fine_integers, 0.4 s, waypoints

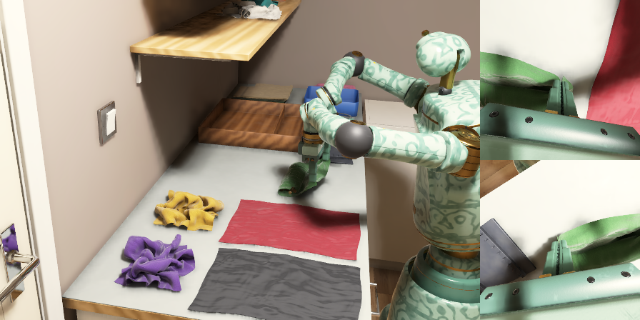R 461 -73 71, -5 1 -100, 23 97 0, 2. L 495 97 63, -6 2 -100, 15 99 1, 2. Base. Camera 466 1579 740, 16 -91 -39, -98 -19 3
46074,-7301,7060,-3528,-30705,-69,197,49530,9655,6329,-2359,-30702,-196,159,0,0,0

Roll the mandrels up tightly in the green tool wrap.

43873,-6831,3571,-3627,-31556,-29,296,47637,9989,3282,-2400,-31481,19,272,-10,-5,1
